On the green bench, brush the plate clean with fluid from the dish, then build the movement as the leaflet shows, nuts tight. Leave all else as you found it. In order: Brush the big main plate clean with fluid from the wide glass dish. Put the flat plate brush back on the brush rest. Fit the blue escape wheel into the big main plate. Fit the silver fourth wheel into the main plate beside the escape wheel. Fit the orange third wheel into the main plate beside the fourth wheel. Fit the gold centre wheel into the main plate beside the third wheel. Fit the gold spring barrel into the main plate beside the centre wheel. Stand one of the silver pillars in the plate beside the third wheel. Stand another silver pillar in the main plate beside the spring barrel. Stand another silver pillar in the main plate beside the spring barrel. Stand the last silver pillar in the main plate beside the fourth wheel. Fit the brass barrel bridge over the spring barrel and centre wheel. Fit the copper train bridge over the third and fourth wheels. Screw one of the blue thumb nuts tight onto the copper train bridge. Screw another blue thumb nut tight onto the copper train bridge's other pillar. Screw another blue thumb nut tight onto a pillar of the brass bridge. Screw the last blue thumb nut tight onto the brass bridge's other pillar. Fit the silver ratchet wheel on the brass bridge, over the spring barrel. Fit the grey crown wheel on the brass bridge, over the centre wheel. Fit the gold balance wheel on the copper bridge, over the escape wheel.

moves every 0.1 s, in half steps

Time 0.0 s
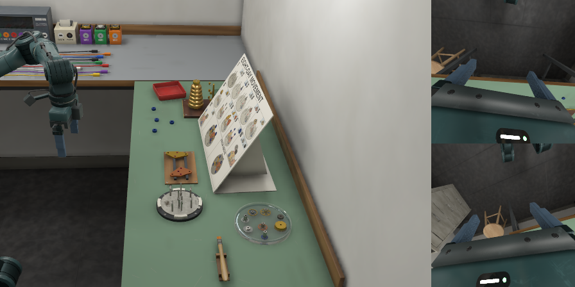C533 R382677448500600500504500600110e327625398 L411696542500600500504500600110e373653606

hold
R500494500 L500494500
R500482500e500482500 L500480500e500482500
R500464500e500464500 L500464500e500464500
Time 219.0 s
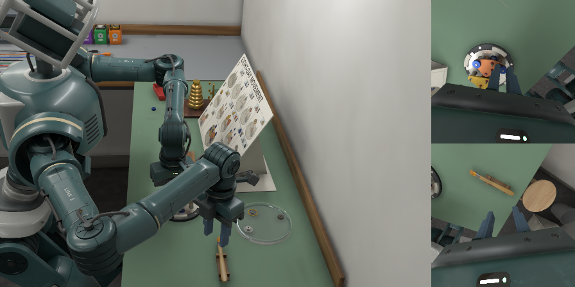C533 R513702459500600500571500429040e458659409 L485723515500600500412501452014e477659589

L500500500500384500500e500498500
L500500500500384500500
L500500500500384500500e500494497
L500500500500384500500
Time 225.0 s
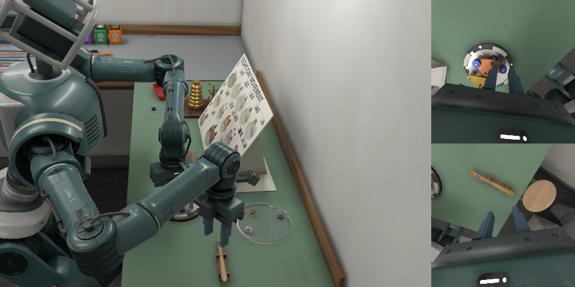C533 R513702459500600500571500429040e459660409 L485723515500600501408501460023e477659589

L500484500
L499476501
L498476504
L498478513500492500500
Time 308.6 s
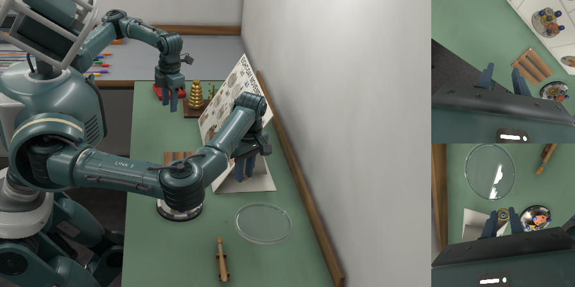C533 R529700516500600500427500431025e494657451 L476700606500600500558500418040e426653662

R395500496500442500500
R397526495500442500500
R400546495500444503500
R408556495500448503500
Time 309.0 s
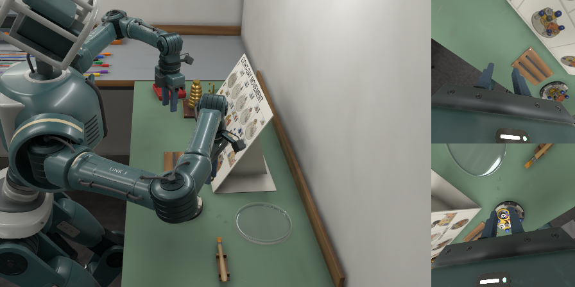C533 R507704515500600499463500407025e490659443 L476700606500600500558500418040e426653662

R421566497499456501500
R438566498499466501500
R466552499501480501500
R486536499
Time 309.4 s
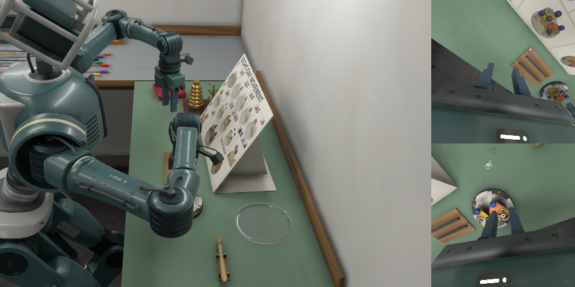C533 R493717514500600499489499401025e489666440 L476700606500600500558500418040e426653662

R497518500
R501508501
R501502501
hold
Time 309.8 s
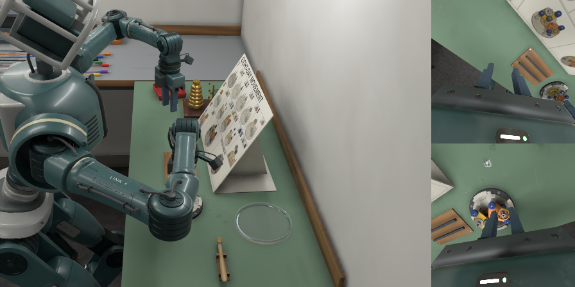C533 R493720514500600499489499401025e489667440 L476700606500600500558500418040e426653662

hold
hold
hold
R499502501
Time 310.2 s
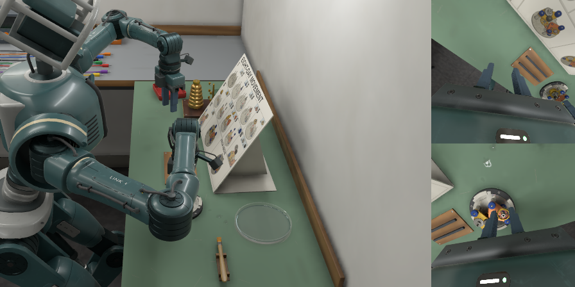C533 R493719514500600499489499401025e489667440 L476700606500600500558500418040e426653662

R496504504
R494506503
R494508503
R496510501
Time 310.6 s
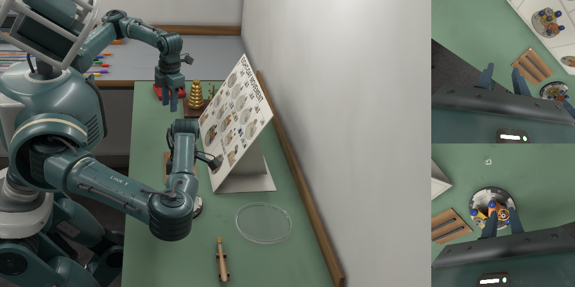C533 R492721515500600500489499401025e489668440 L476700606500600500558500418040e426653662

R500510500
R500512500
R500512500
R500508500
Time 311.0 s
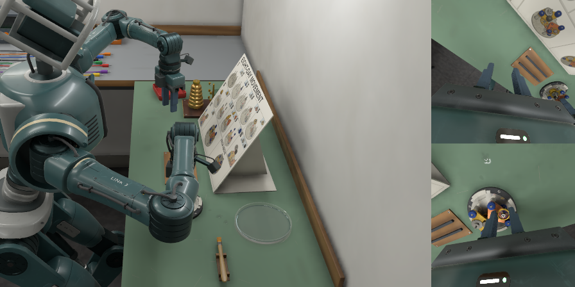C533 R492723515500600499489499401025e489669440 L476700606500600500558500418040e426653662

hold
hold
R500502500500500500510
R500502500500500500509
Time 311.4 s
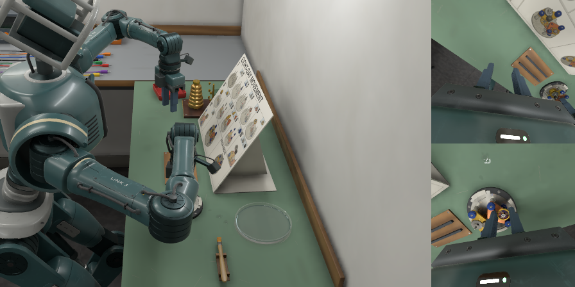C533 R492723515500600499489499401029e489669440 L476700606500600500558500418040e426653662

hold
hold
R500494500
R500484500
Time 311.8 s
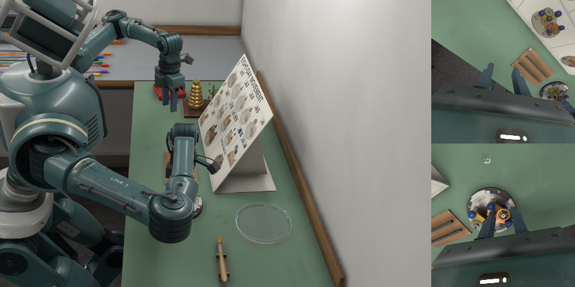C533 R492723515499600499489499401034e489669440 L476700606500600500558500418040e426653662

R502466496
R502446490
R502436473500496500526
R505438446500488500500e472464452 Le500500500
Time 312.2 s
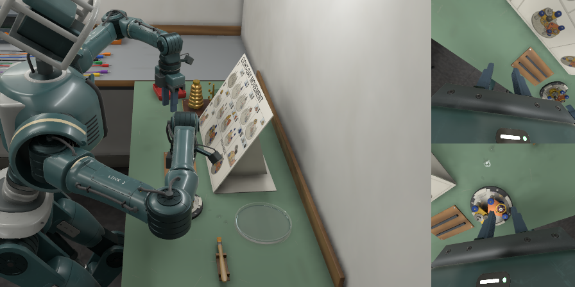C533 R492712512500600500490500401037e488664438 L476700606500600500558500418040e426653662

R506444427500486500500
R507446420500486500500
R507452420500486500500
R506458429500486500500
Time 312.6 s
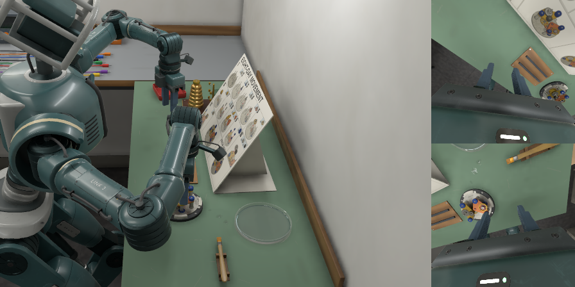C533 R493701495500600500501500400060e477659423 L476700606500600500558500418040e426653662

R505468446500490500500
R503478465497494500500
R502488482
R502496493500498500500
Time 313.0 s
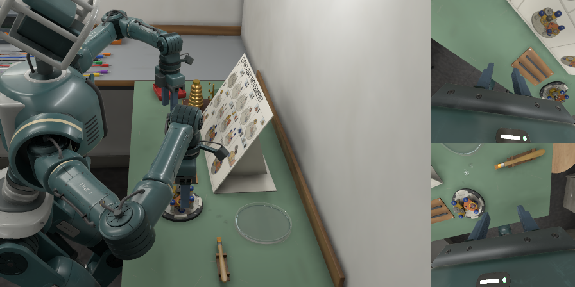C533 R494695487500600500506500400060e471658418 L476700606500600500558500418040e426653662

hold
hold
hold
hold
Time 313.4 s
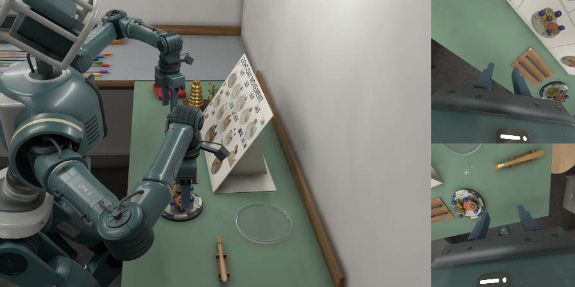C533 R494695487500600500507500400060e470658418 L476700606500600500558500418040e426653662

hold
hold
hold
hold
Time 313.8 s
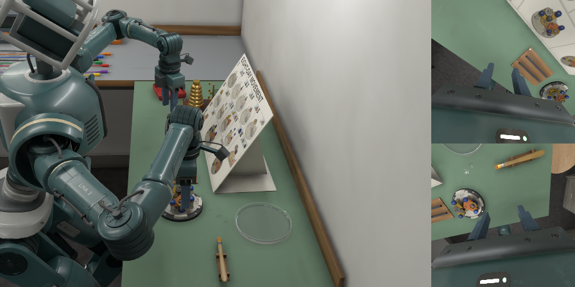C533 R494695487500600500507500400060e470658418 L476700606500600500558500418040e426653662

hold
hold
hold
hold
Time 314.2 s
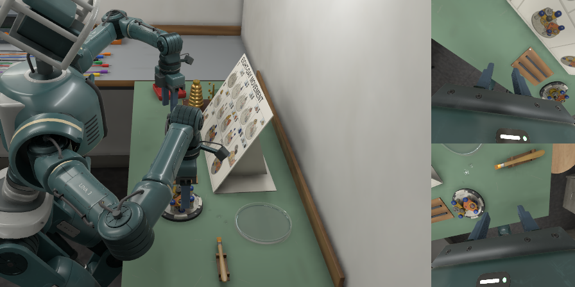C533 R494695487500600500507500400060e471658418 L476700606500600500558500418040e426653662

hold
hold
hold
hold
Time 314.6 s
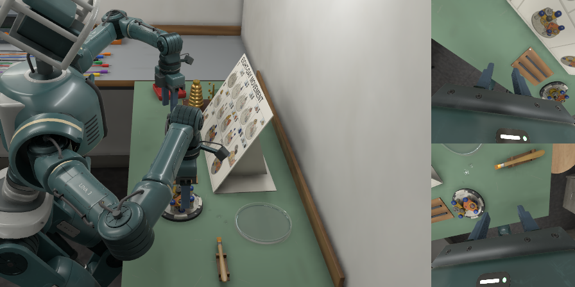C533 R494695487500600500507500400060e471658418 L476700606500600500558500418040e426653662

done
